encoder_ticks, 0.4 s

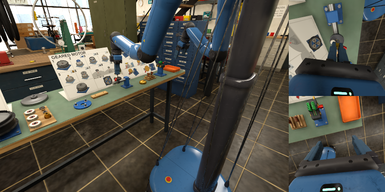R joints 21 -9 131 0 -100 160, 407 -343 192, 35 -14 -93, -5 -99 13, 94. L joints -7 21 84 -5 -104 76, 563 178 131, 2 7 -100, -94 34 0, 10. Torso joints 816. Base. Camera -257 697 439, 64 -61 -46, -69 -72 -1
2290,1941,3536,2047,915,3871,94,1974,2288,3007,1996,859,2907,10,816,0,0,2048

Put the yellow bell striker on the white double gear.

2290,1941,3536,2047,915,3871,94,1973,2285,2997,1996,874,2911,0,816,0,0,2048
